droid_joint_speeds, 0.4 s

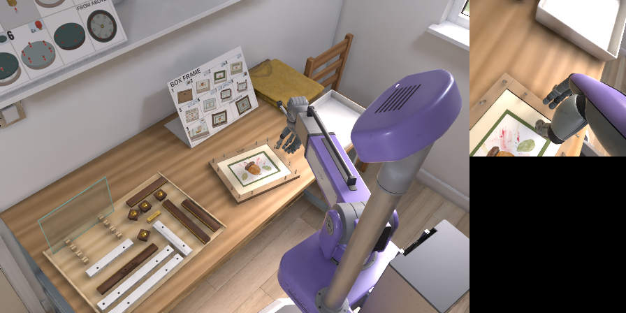R joints 27 81 127 -2 -80 69, 604 -248 72, 6 57 -82, -8 -82 -57, 31, tips 15 24 122, 21 70 123, 4 70 122, -13 71 119, -27 72 108. Torso joints 697. Base. Camera -267 744 1390, 52 -44 -73, -59 -80 6

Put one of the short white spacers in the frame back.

[0.01, 0.09, -0.004, 0.00, -0.09, -0.01, 0.67, 0.000, 0.000, 0.000, 0.000, 0.000, 0.000, 0.000, 0.000, 0.000, 0.000, 0.000, 0.000, 0.000, 0.000, 0.000, 0.000, 0.000, 0.000, 0.000]
